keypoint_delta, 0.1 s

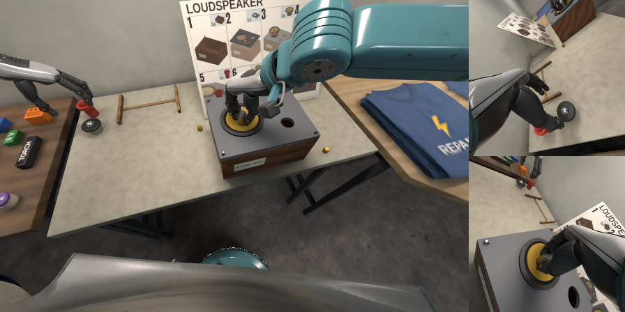R 17 299 288, -1 100 1, -71 -1 71, 15, tips 14 31 124, 21 61 126, 3 61 125. L -443 318 348, 0 100 -1, -86 0 -50, 70, tips 15 -4 125, 21 -90 125, 4 -90 125. Base. Camera 424, 0 86 51, 100 0 0

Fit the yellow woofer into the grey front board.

R500506500505500495499500501t500497500i500502500m500502500 L500536500496500498504500502t500502500i500498500m500498500
